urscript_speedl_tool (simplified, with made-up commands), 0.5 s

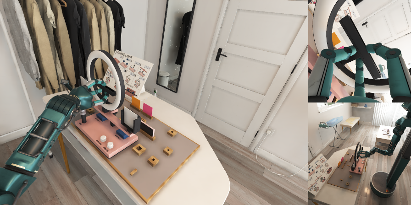R -187 331 629, 48 4 87, 77 -49 -40, 20, tips 0 -16 152, 20 11 152, -14 8 152. Base. Camera 595, 6 51 86, 99 -11 0

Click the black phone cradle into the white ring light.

speedl(in_tool([-0.023, -0.013, 0.001, 0.00, -0.01, 0.00]), a=5)
rq_move(246)
set_thumb([0.000, 0.000, 0.000])
set_index([0.000, 0.000, 0.000])
set_middle([0.000, 0.000, 0.002])
set_base([0.000, 0.000, 0.000])
